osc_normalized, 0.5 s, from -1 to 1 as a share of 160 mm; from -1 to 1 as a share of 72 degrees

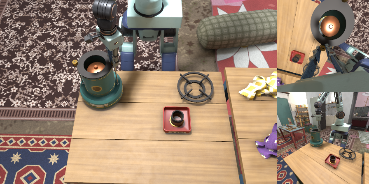R 362 -146 268, 0 -1 -100, -79 -62 0, 22. Base. Camera 1042 11 1134, -51 -4 -86, -4 100 -3

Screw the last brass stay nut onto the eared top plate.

[0.000, 0.000, 0.000, -0.006, -0.002, -0.819, 0.99, 0.000, 0.000, 0.000]
